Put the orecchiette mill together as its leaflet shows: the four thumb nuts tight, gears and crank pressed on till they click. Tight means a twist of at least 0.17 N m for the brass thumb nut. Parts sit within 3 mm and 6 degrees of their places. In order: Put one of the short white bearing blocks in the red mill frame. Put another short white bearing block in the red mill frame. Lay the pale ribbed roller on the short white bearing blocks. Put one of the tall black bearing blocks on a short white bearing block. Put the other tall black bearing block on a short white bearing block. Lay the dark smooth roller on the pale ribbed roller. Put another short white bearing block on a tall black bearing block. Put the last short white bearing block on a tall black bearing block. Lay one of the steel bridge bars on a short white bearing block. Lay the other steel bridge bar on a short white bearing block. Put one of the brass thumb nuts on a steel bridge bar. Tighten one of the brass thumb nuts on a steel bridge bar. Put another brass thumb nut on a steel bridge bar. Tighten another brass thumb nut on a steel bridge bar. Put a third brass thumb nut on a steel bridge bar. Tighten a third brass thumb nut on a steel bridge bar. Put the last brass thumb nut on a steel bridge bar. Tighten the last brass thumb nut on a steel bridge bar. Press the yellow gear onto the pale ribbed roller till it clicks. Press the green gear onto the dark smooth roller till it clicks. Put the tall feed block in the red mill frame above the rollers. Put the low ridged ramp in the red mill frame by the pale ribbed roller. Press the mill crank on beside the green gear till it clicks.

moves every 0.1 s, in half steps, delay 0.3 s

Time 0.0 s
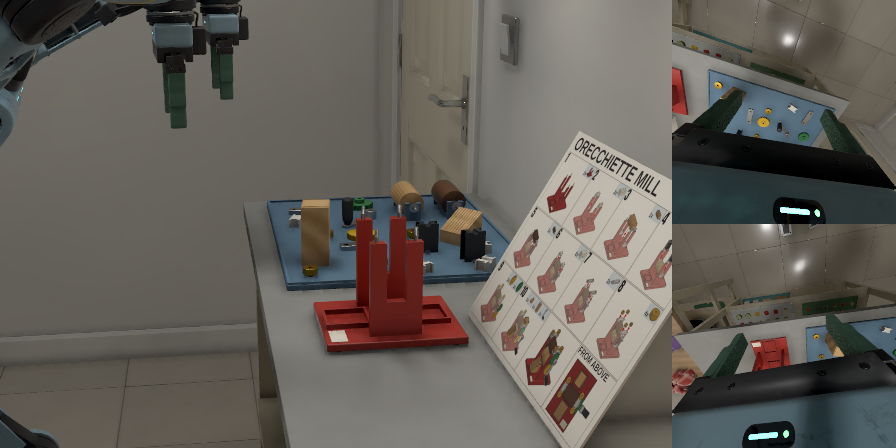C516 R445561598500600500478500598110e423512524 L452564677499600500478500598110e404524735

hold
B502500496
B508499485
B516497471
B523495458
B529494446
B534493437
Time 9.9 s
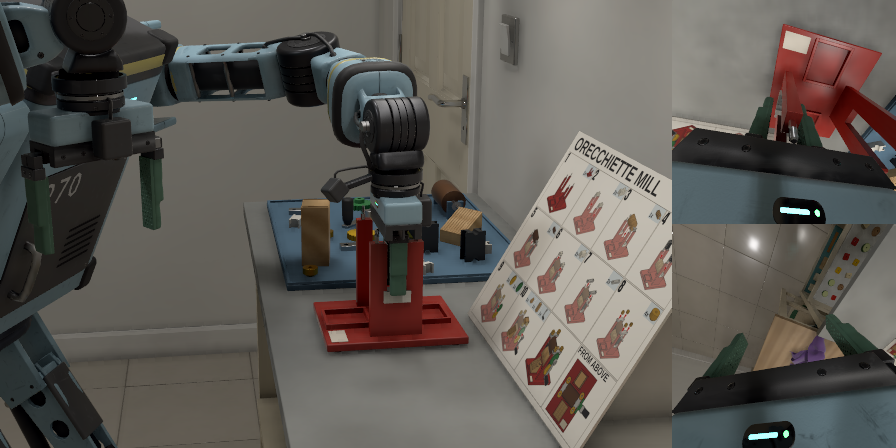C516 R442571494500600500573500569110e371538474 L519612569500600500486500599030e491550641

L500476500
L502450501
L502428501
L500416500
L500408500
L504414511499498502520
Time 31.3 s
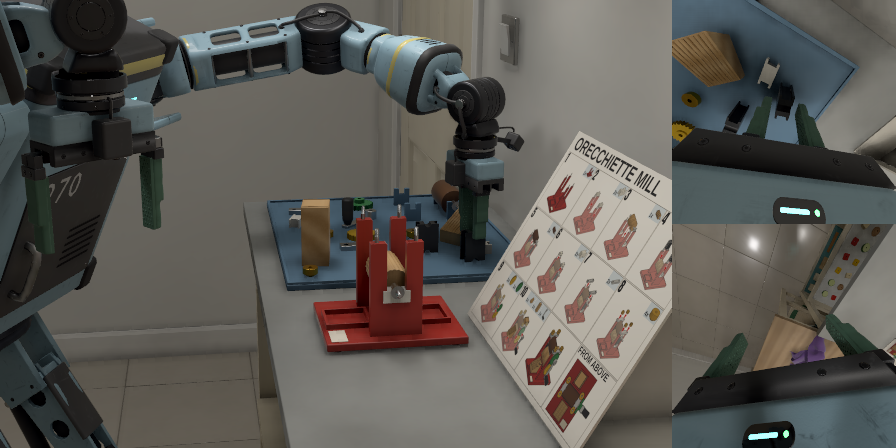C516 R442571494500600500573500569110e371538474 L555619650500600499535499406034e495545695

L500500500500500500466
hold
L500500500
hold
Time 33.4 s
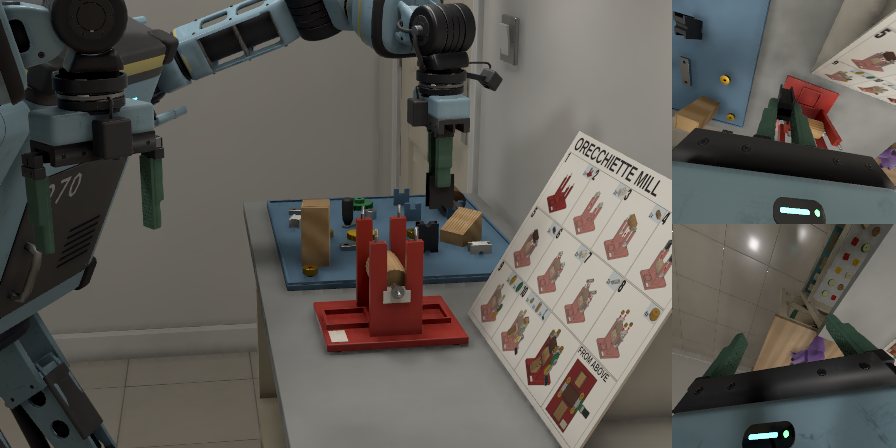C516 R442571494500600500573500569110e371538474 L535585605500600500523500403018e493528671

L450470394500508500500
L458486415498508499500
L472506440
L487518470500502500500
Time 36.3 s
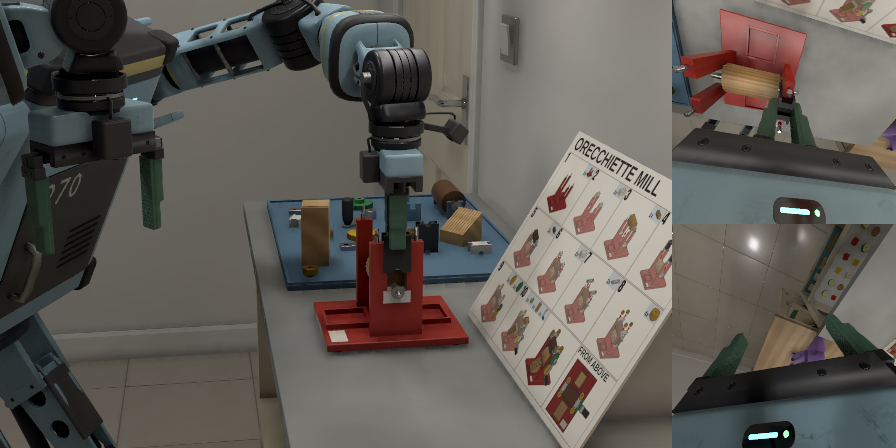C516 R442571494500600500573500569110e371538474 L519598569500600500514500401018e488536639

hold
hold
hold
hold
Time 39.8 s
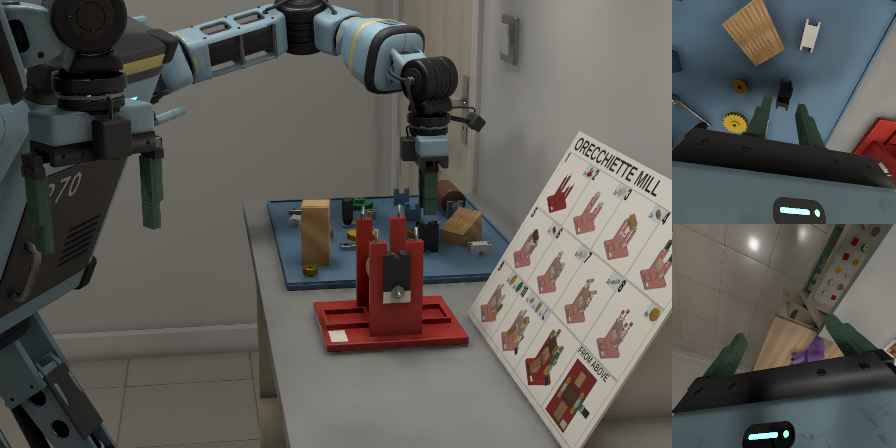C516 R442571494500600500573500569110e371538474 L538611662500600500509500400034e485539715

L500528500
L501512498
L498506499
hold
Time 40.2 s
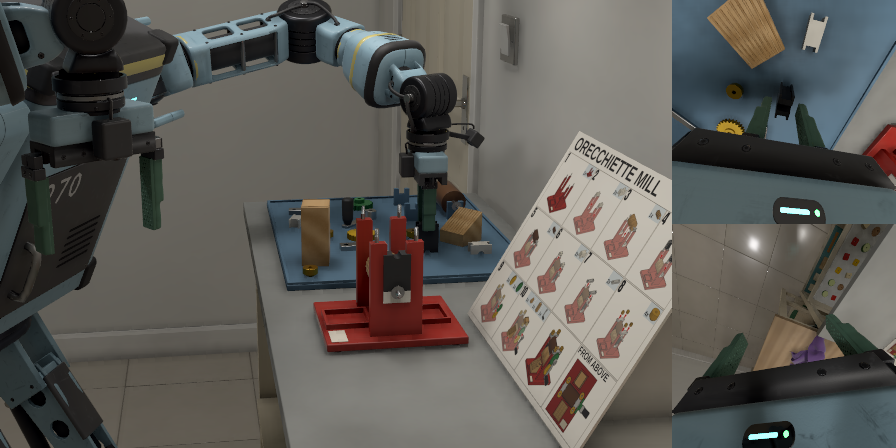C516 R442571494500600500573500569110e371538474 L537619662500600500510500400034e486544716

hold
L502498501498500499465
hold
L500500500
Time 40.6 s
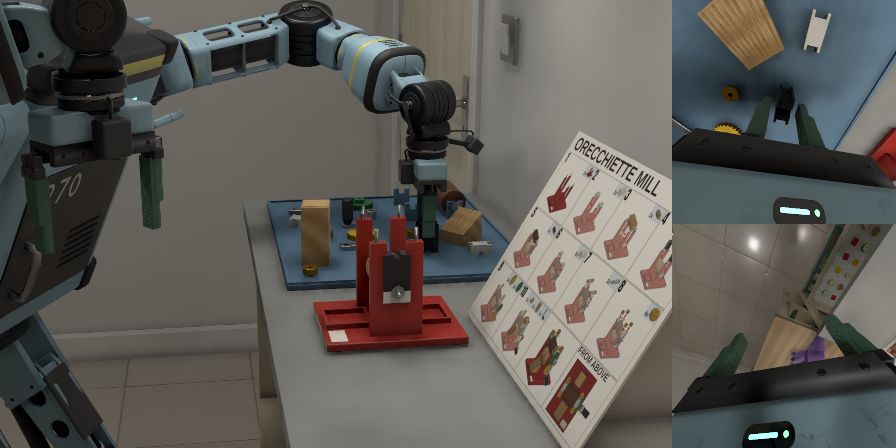C516 R442571494500600500573500569110e371538474 L537621662500600500509500400034e487545715

hold
hold
hold
L498478499
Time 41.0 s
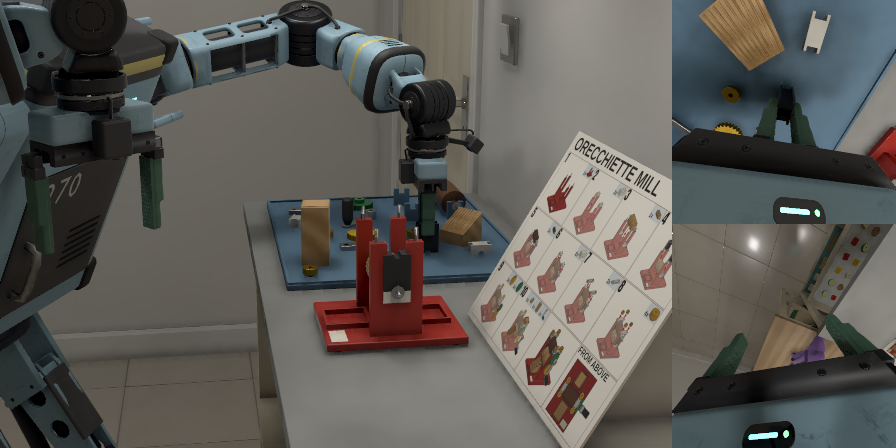C516 R442571494500600500573500569110e371538474 L537621662501600499509499400018e486545716

L497456492
L487438460
L474430424
L466430402501498503500
L463432393e515454435
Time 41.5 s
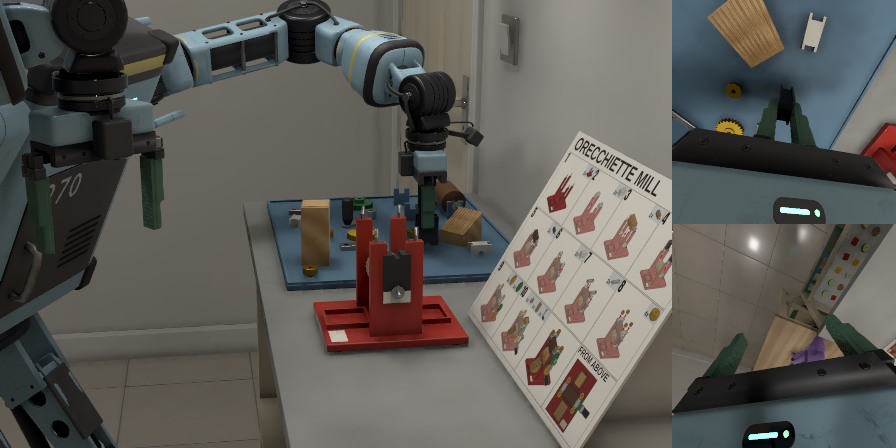C516 R442571494500600500573500569110e371538474 L537616661501600499510499400018e486543716

L462436390500498500500
L462434392500496500500
L461436394
L462434392499498502500
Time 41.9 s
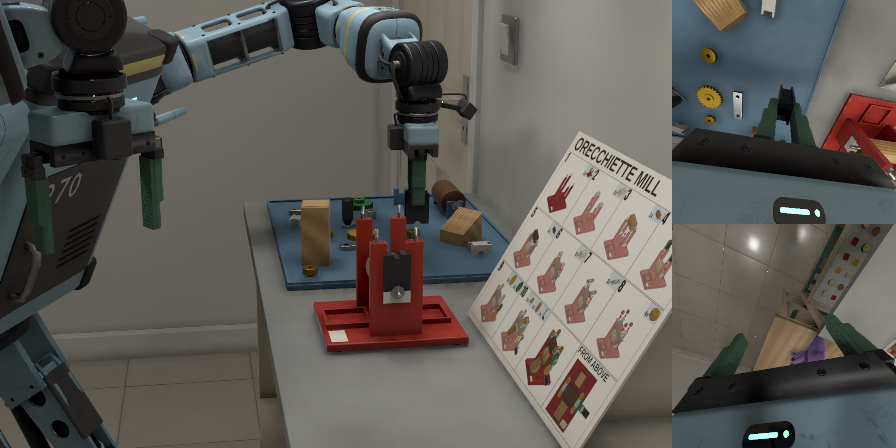C516 R442571494500600500573500569110e371538474 L531601642500600500510500401018e489535705

L462436392e498464408
L463438395500498500500e491464409
L468460412e491478424
L478484436e493490445
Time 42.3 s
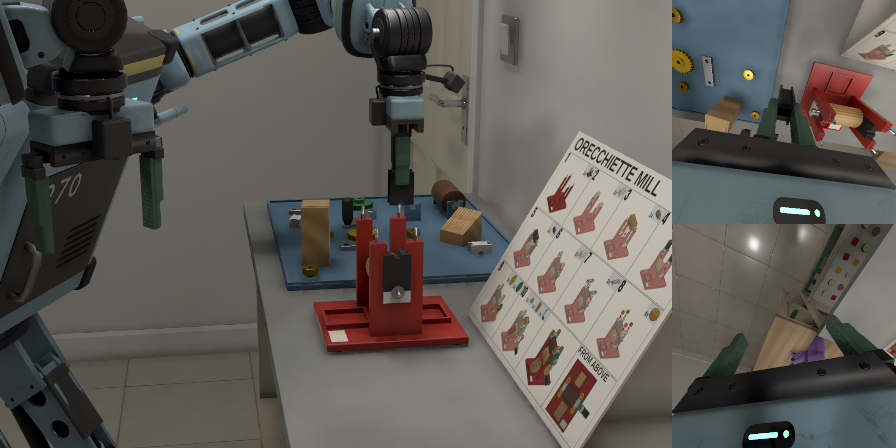C516 R442571494500600500573500569110e371538474 L523587618499600500512500401018e491527688

L490510467
L498520490
L500516500
hold
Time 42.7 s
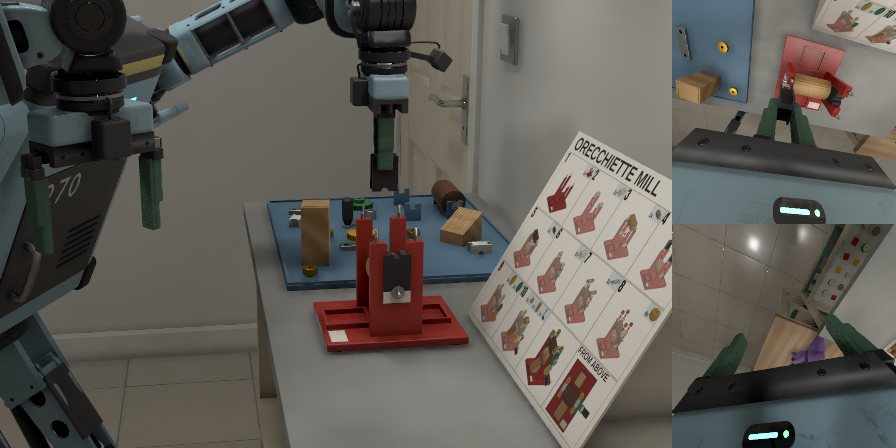C516 R442571494500600500573500569110e371538474 L516578598499600501513501401018e490521670

hold
hold
hold
L499516502
L497530501
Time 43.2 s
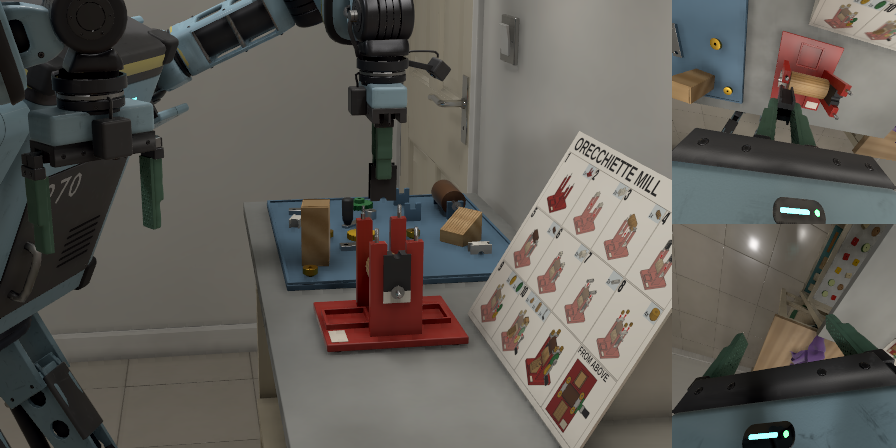C516 R442571494500600500573500569110e371538474 L516580597499600500513500401018e491522669

L497532501501500498500
L499526502
L500522500
L500524500
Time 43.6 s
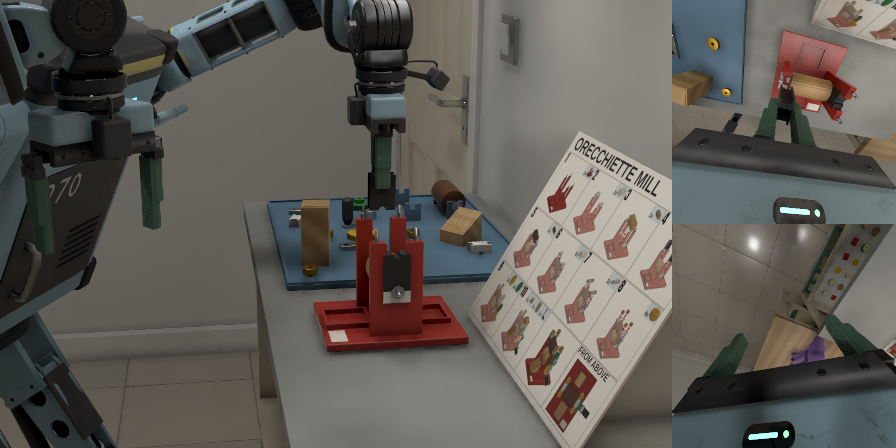C516 R442571494500600500573500569110e371538474 L515585597500600500513500401018e491524670

L498538499
L498554499
L498558499
L498554499
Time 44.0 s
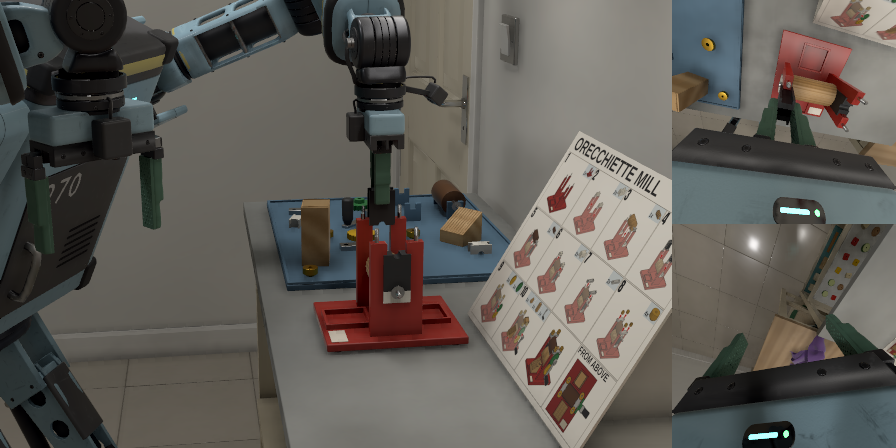C516 R442571494500600500573500569110e371538474 L515590597500600501513501401018e492526670

L498536499
L498520499498500499512
L497508501
hold
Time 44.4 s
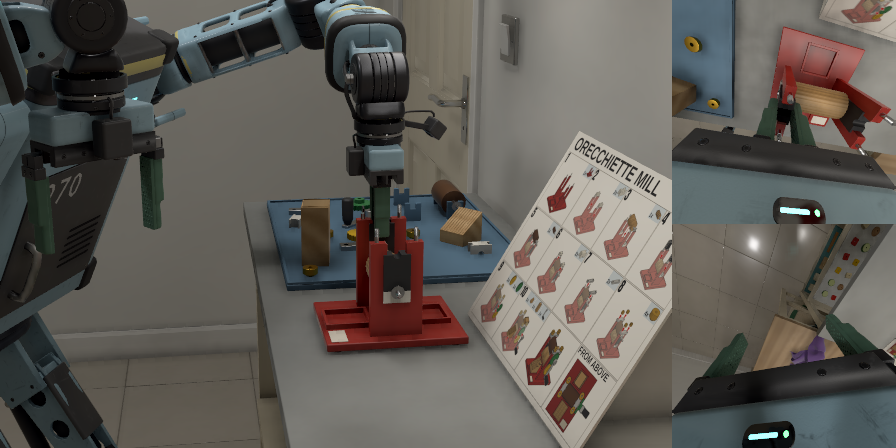C516 R442571494500600500573500569110e371538474 L515602597500600501514501401018e494531669

hold
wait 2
L501478498
L503454499
L502430501
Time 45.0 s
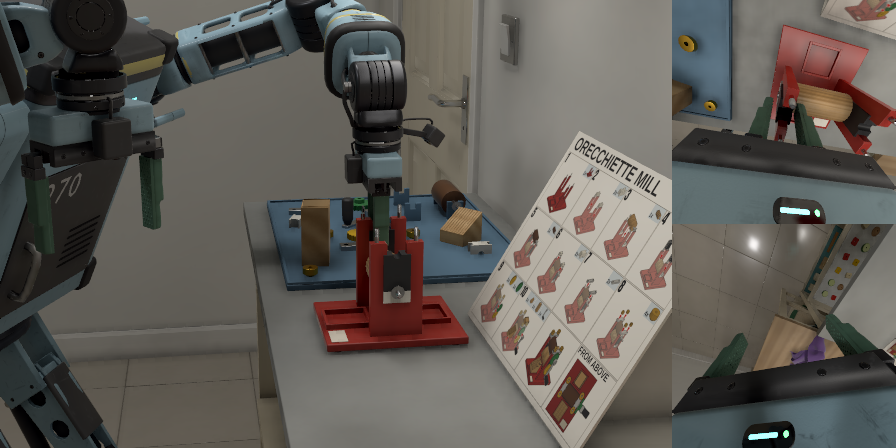C516 R442571494500600500573500569110e371538474 L515604597501600500513500401030e495532670

L501422507502502501530e486464507
L512436538502514501500e489472535
L525464574500528500500e495486567
L535492605500536500500
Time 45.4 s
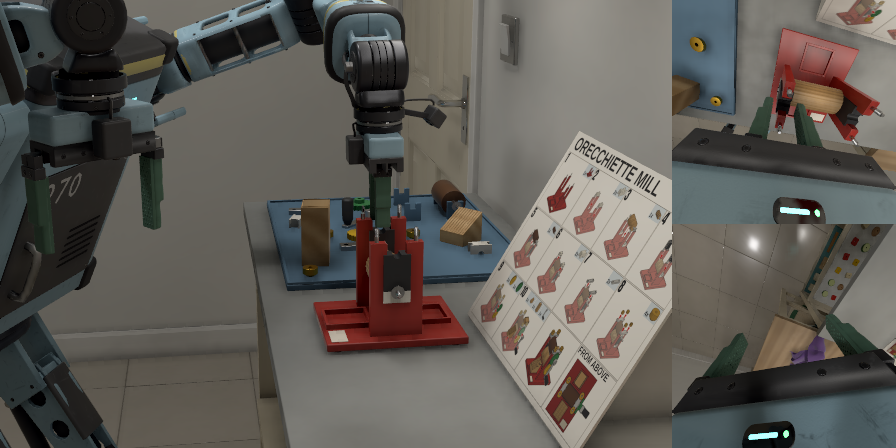C516 R442571494500600500573500569110e371538474 L515595597501600500514500401030e493529670

L538512619502542501500
L539524621501544503500
L539524621502544501500
L539522621502544501500
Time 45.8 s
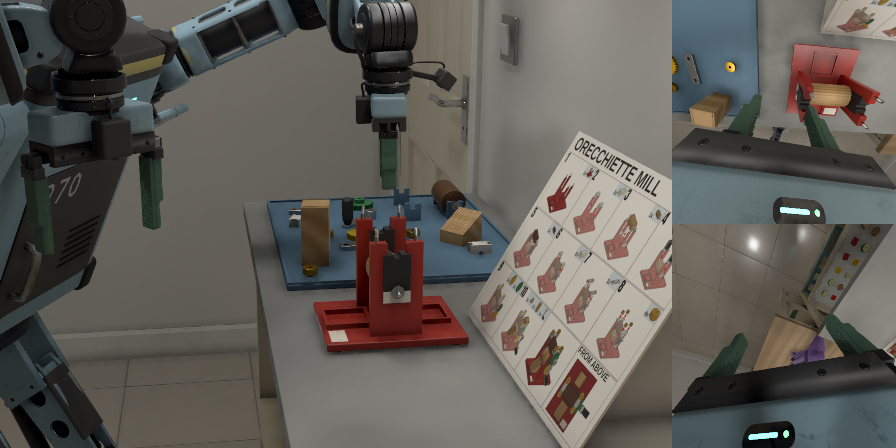C516 R442571494501600500573500569110e371538474 L520586612501600500495500400060e491525683

L538522623502544501500e475524583
L539522621500542500500
L539522621500544500500
L538524623502544501500
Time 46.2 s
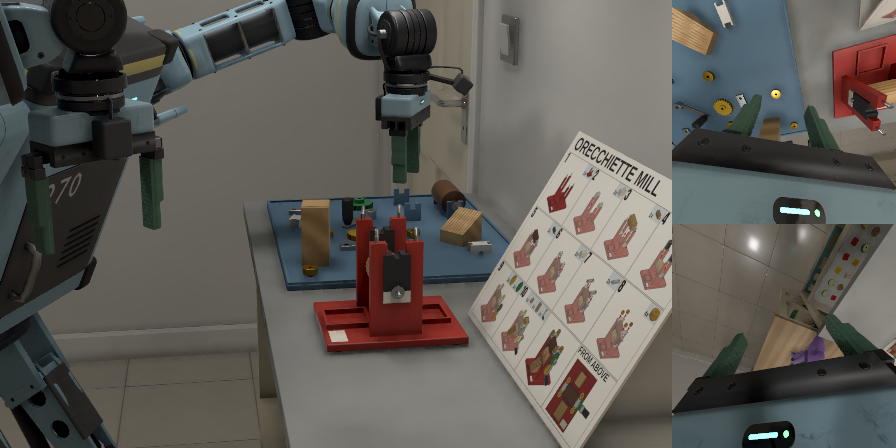C516 R442571494500600500573500569110e371538474 L528591639500600500462500407060e489533705

L539522621503544499500
L539522621503544499500
L537522621502544501500e475518537
L537522621502544501500e478514530
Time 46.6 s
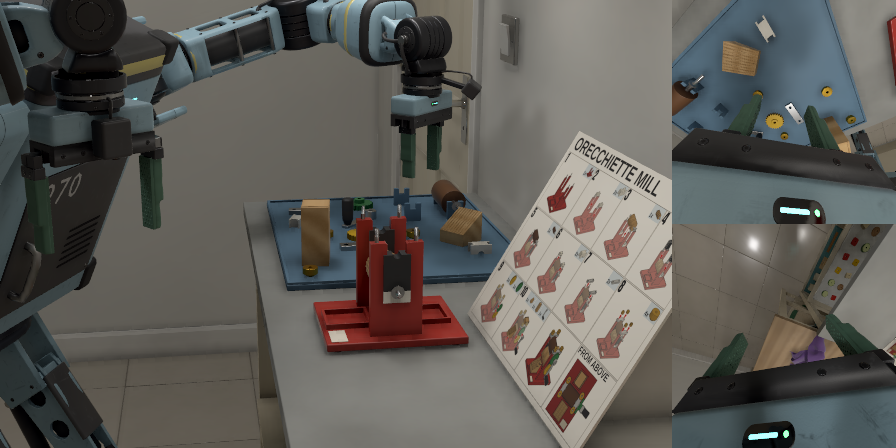C516 R442571494501600500573500569110e371538474 L536596666500600499434499424060e482539721

L539520621502544501500
L538524623502546501500
L536522618500544500500
L532528603500538500500
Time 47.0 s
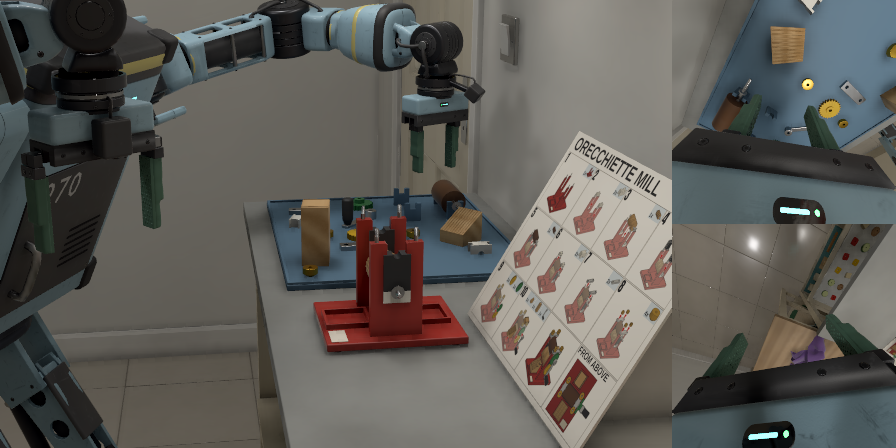C516 R442571494501600500573500569110e371538474 L544601692500600500413500450060e476544729

L525532578502528501500
L515532541503516499500
L504528511
L501518498
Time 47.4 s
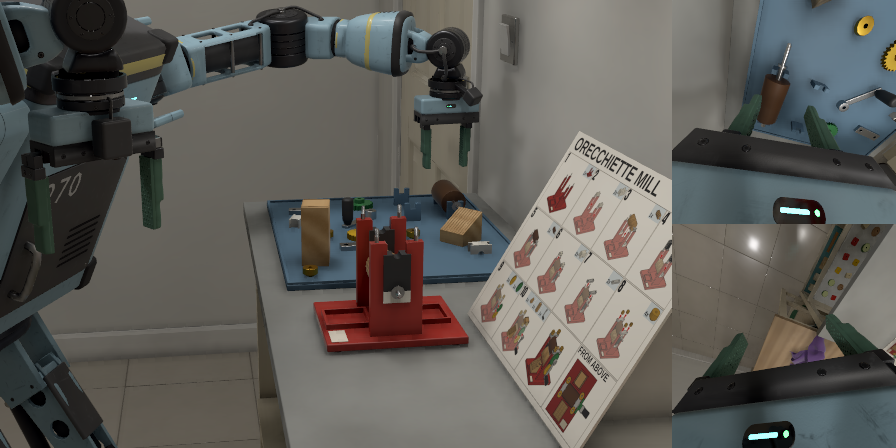C516 R442571495500600500573500569110e371538474 L551606718499600499402499480060e475549731

L501506498500500500500
L501500498
hold
hold
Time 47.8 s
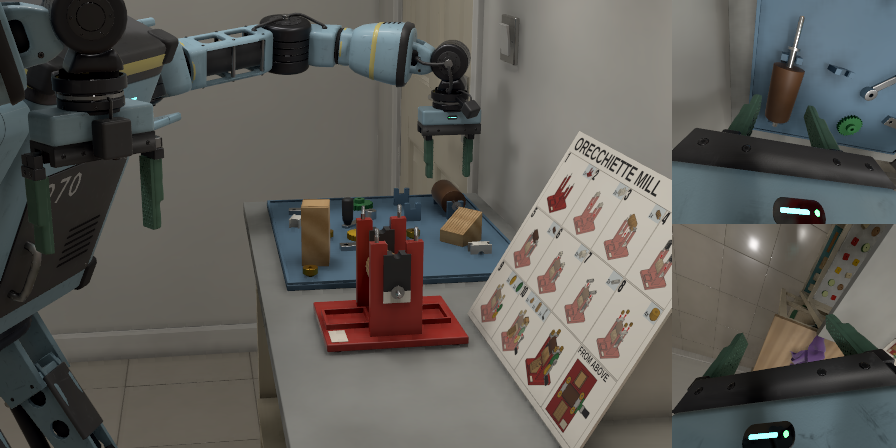C516 R442571494500600500573500569110e371538474 L553612723500600500401500487060e476551731

hold
L501520498498502499500
L503542497497502501500
L503552499
L503550499e508512492
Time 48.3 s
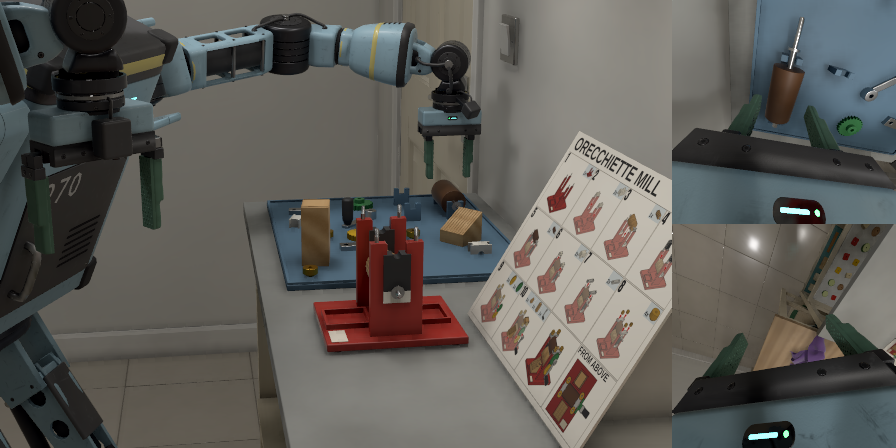C516 R442571494500600500573500569110e371538474 L553613723500600500401500487060e476551731

L500534500e504504495
L500518500
hold
hold
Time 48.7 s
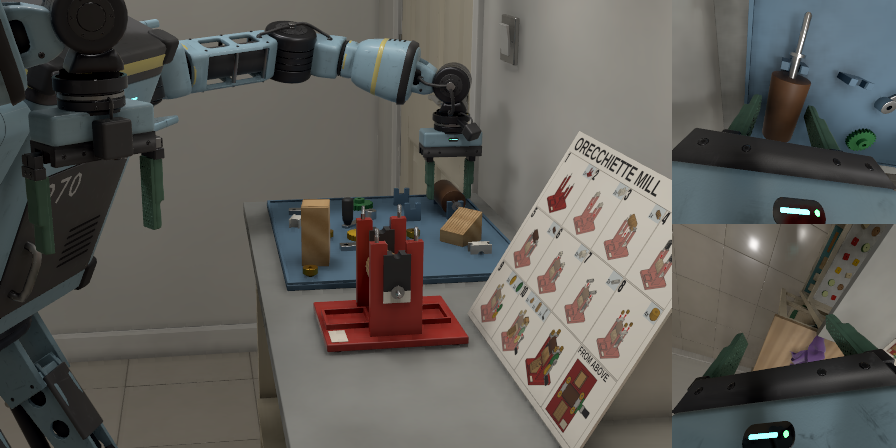C516 R442571494500600500573500569110e371538474 L553623723499600499401499487060e478554729

L500500500500500500460
L500500500500500500460
L500500500500500500460
L500500500500500500490
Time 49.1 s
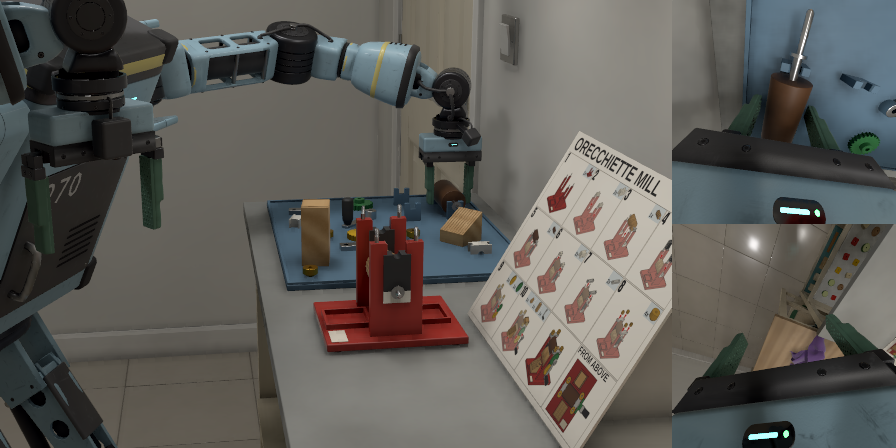C516 R442571494500600500573500569110e371538474 L553625723499600499401499487060e478555729

L500500500500500500490
L500500500500500500490
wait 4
L500478500
L500454496
L496426479
L490412458
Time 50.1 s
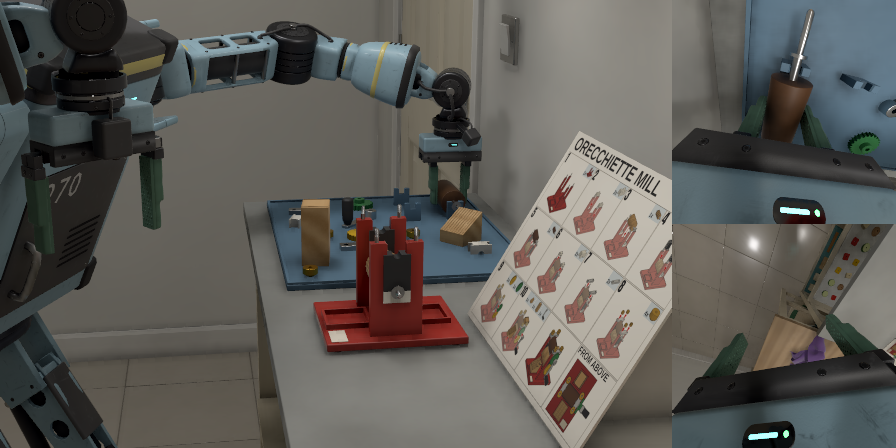C516 R442571494500600500573500569110e371538474 L553625723499600499401499487046e478555729

L480428424
L472456394500500500500
Re502500501 L467468379e504478491
L467472379e513476480
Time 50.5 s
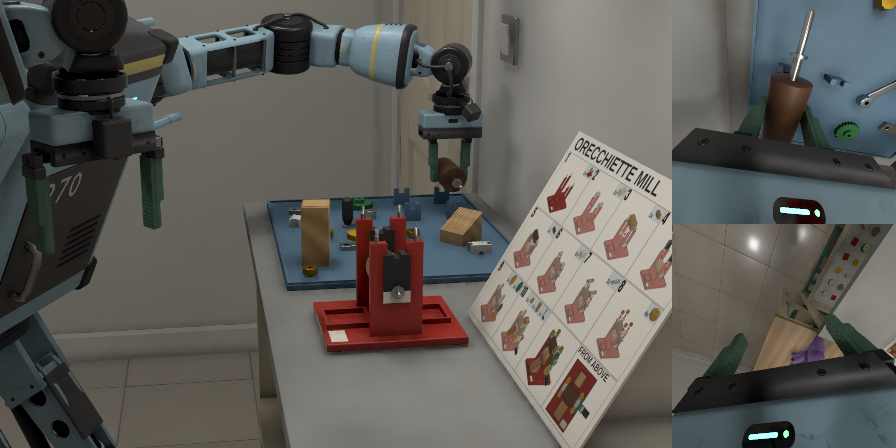C516 R442571495500600500573500569110e371538474 L552611718500600499401499488046e477550730

L466472376e516478474
L466472376e521480467
L466474376e525476458
L468476377e528476449
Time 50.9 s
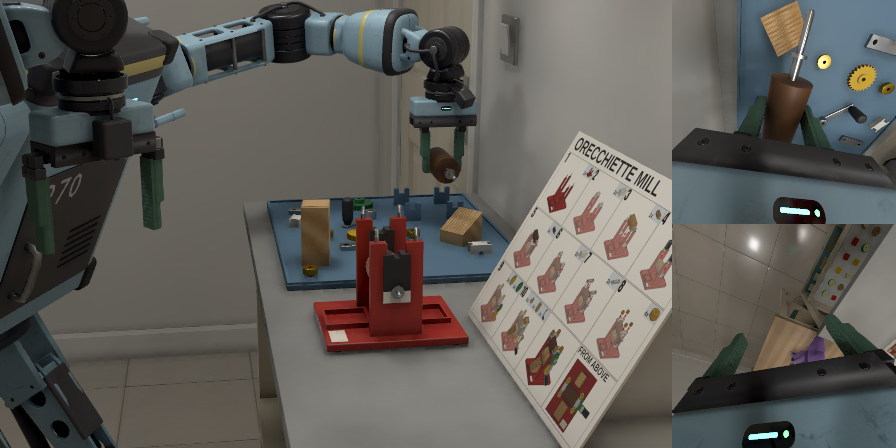C516 R442571494500600500573500569110e371538474 L546602694500600500401500488046e477545728

L467474379498500499500e529474443
L467472379e526472439
L467472379
L465472378
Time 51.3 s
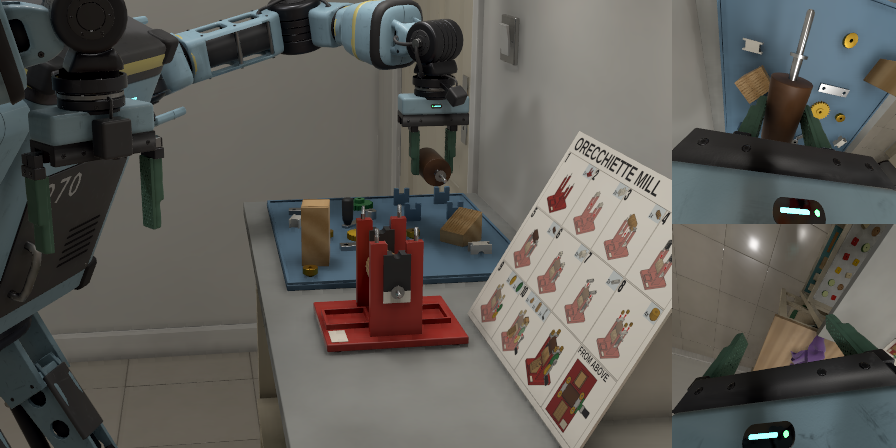C516 R442571494500600500573500569110e371538474 L539597667499600500401499488046e483540719

L466476381
L467472379e519476410
L468472377500498500500e514476402
L465472378e507474398
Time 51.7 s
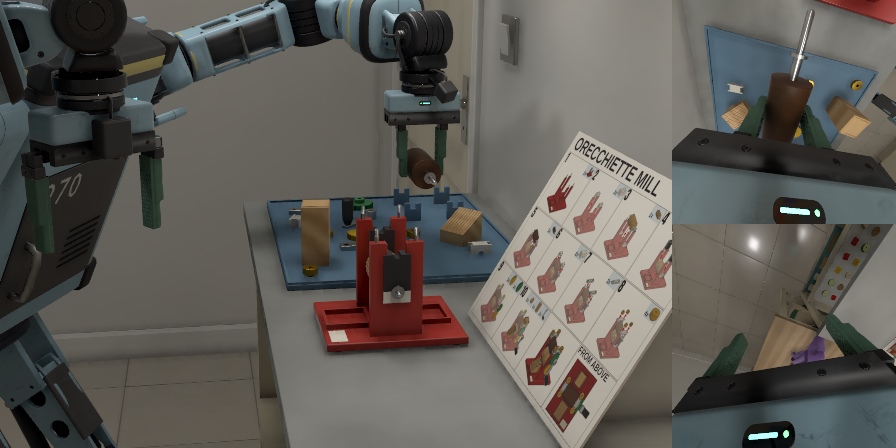C516 R442571494500600500573500569110e371538474 L532591640500600500401500487046e490535704

L465474378
L467474379
L467480384
L470486393
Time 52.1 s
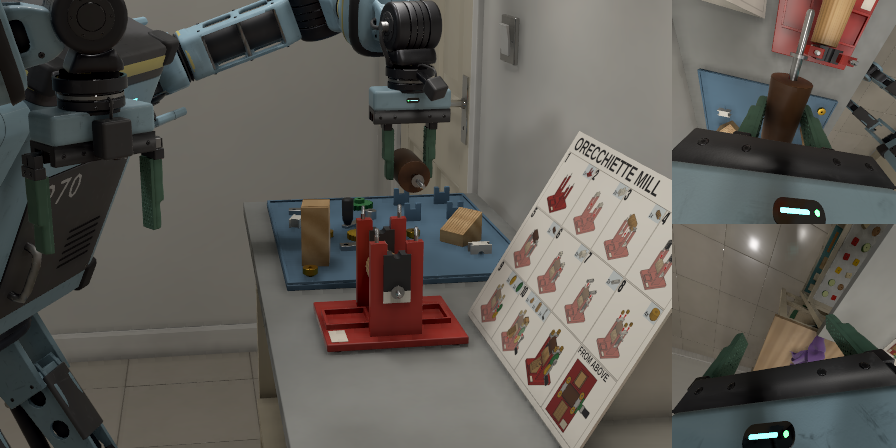C516 R442571494500600500573500569110e371538474 L525585613499600500401499486046e493530683

L478514425
L488544462
L498546488
L501532498
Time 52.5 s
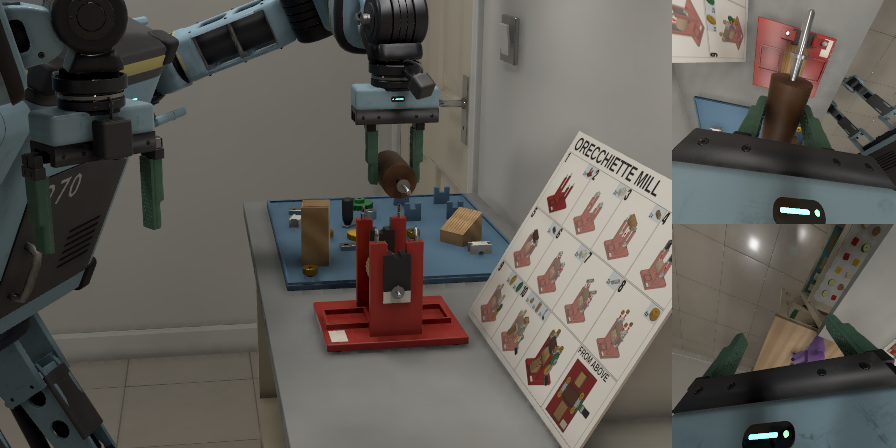C516 R442571494500600500573500569110e371538474 L519581588499600500401499487046e492528659

L499516502
hold
hold
hold
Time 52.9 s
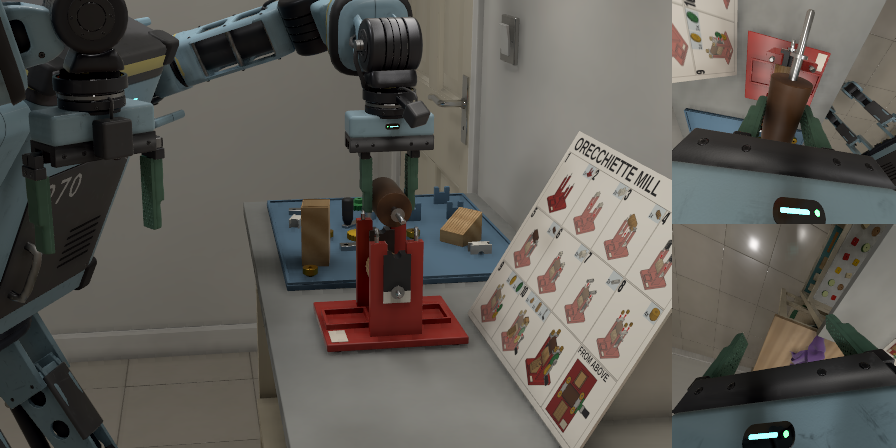C516 R442571495500600500573500569110e371538474 L517589583500600500401500487046e492533655

hold
L501516498
L503532499
L501534498e503512499
L501528498e501506498
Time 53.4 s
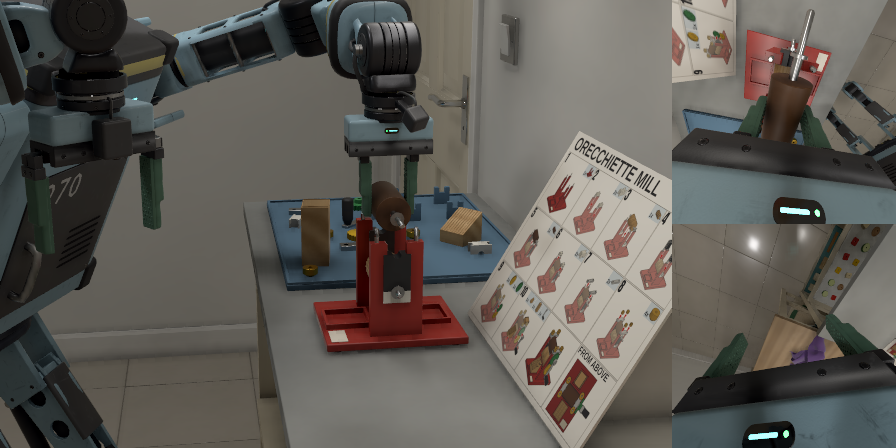C516 R442571494500600500573500569110e371538474 L517590583500600500401500487046e493534655

L500526500
L500526500
L500524500
L500518500500500500512
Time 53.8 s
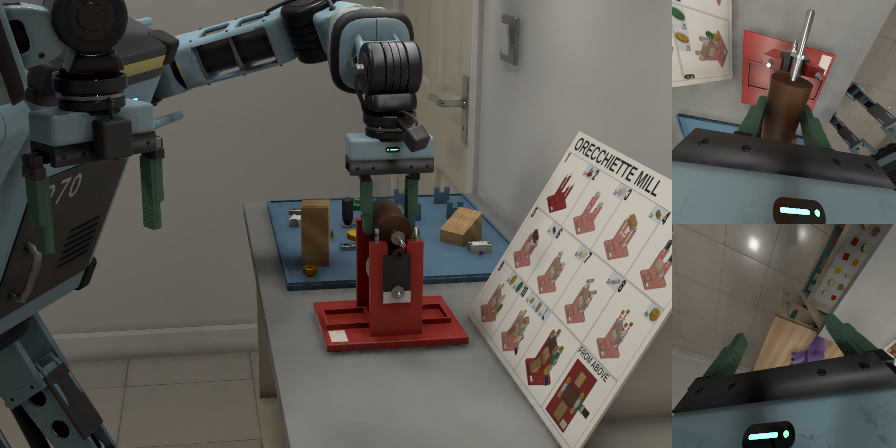C516 R442571494500600500573500569110e371538474 L518597582500600500401500486046e493536655

L499508502
L499502502
hold
hold
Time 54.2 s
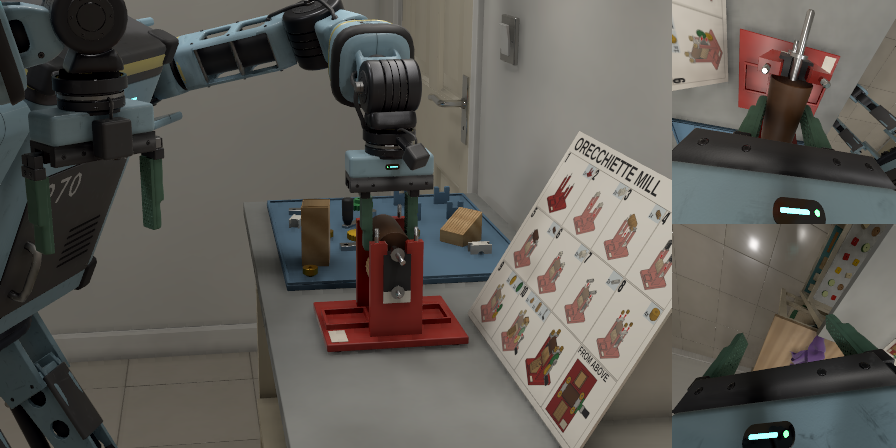C516 R442571494500600500573500569110e371538474 L518602582500600500401500486051e494538655

hold
L500500500500500500460
L500500500500500500460
L500500500500500500460
L500500500500500500490
L500500500500500500490
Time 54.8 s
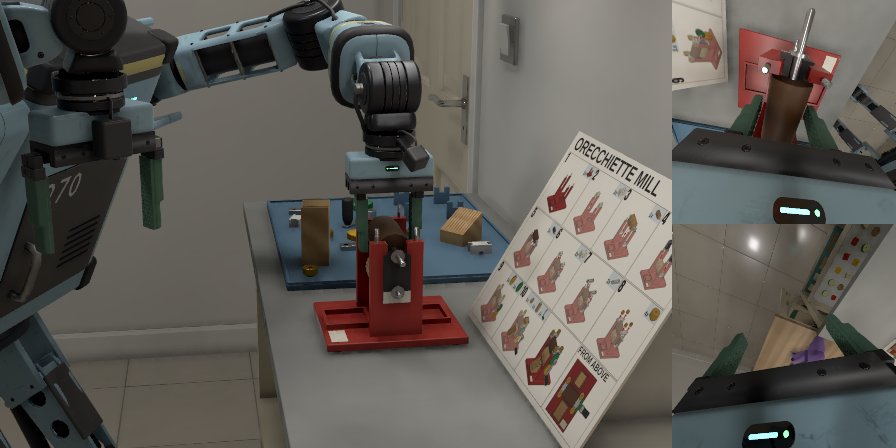C516 R442571494500600500573500569110e371538474 L518602583500600500401500486052e494538655

L499500502500500500490
L499500502500500500512
hold
hold
hold
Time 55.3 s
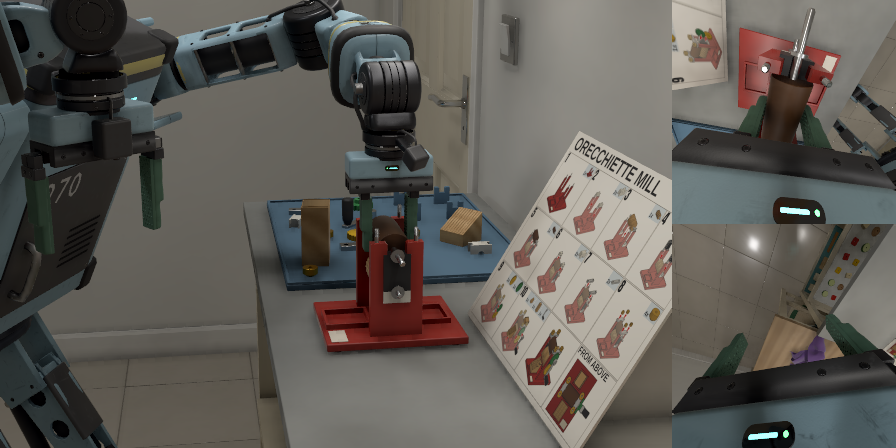C516 R442571494500600500573500569110e371538474 L518602583500600500401500486047e494538655

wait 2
L500480500
L500456500
L502430501
L504418502502498501492
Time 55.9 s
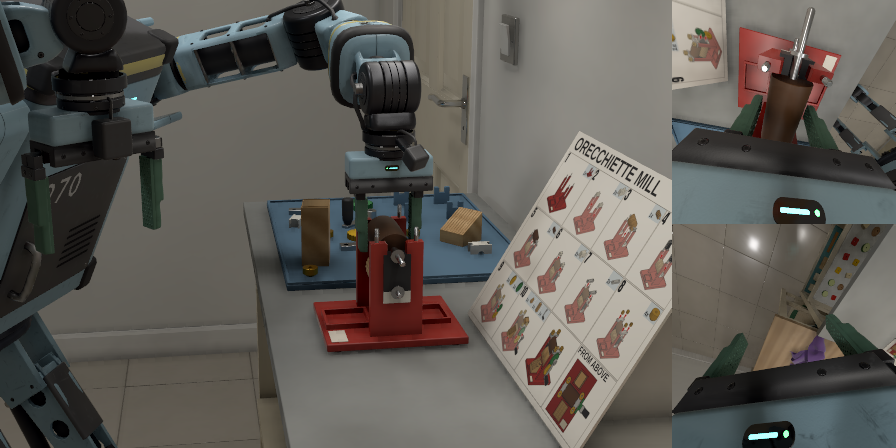C516 R442571494500600500573500569110e371538474 L518602583500600500401500486058e494538655

L512422514502488501500
L520438530500472500500
L530472546500446500500
L533504555500424500500e504488541
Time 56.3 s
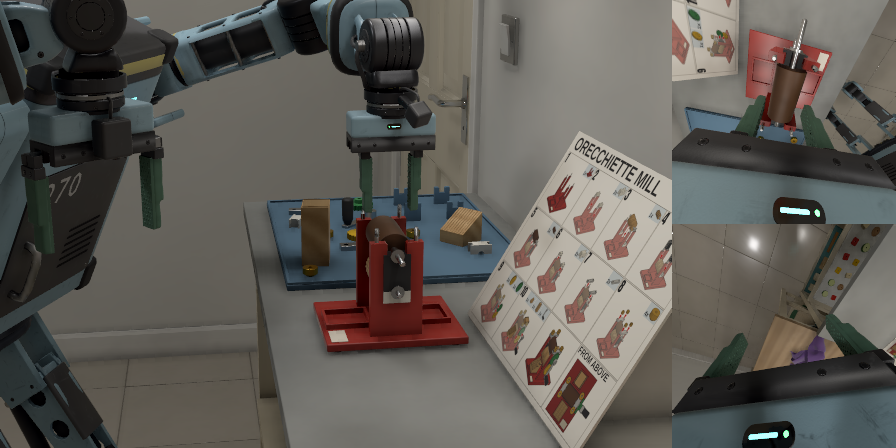C516 R442571494500600500573500569110e371538474 L518586583499600501401500485050e492532655

L538526562500414500500e505494548
L541528566500414500500
L542532568500414500500
L542532570501412498500
